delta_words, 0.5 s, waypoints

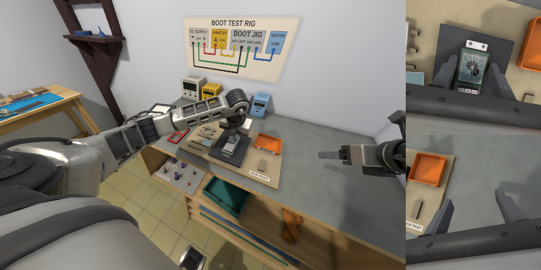R 402 315 263, 4 76 65, 100 0 -6, 70. L 135 388 428, 16 94 30, 88 0 -47, 53. Base. Camera 436, 0 66 75, 100 0 0

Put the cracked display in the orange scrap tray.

R right 0 L right 0 close 18 B500500500
